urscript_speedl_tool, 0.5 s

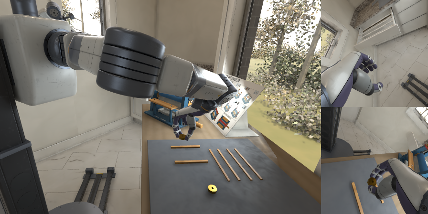R 98 311 545, 0 100 0, -74 0 68, 18, tips 15 31 124, 24 65 125, 6 62 125, -10 43 56, -22 42 51. L -570 38 1178, -1 100 0, -28 0 -96, 42, tips 15 -18 125, 21 -75 125, 4 -76 125, -12 -76 122, -27 -78 109. Base. Camera 1258, 2 35 94, 100 -4 0

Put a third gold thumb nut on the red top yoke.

speedl(in_tool([-0.106, 0.144, -0.068, -0.02, 0.01, 0.70]), a=5) # right
rq_move(247) # right
set_thumb([0.000, -0.002, 0.000]) # right
set_index([0.000, 0.000, 0.000]) # right
set_middle([0.002, 0.000, 0.001]) # right
set_ring([0.000, 0.000, 0.000]) # right
set_little([0.000, 0.000, 0.000]) # right
speedl(in_tool([0.000, 0.000, 0.000, 0.00, 0.00, 0.00]), a=5) # left
rq_move(143) # left
set_thumb([0.000, 0.000, 0.000]) # left
set_index([0.000, 0.000, 0.000]) # left
set_middle([0.000, 0.000, 0.000]) # left
set_ring([0.000, 0.000, 0.000]) # left
set_little([0.000, 0.000, 0.000]) # left
set_base([0.000, 0.000, 0.000])
